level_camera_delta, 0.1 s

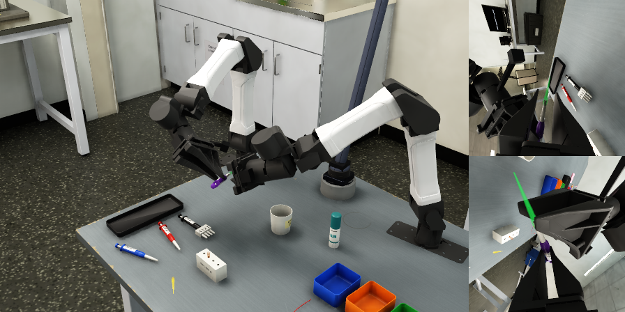R -48 665 1092, 46 37 -81, 65 -76 2, 12. L -16 689 1155, -80 42 43, 26 89 -38, 30. Camera 1713, -1 49 87, 100 2 0

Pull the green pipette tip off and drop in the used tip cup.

R500500500500500500490 L498501500500500500486
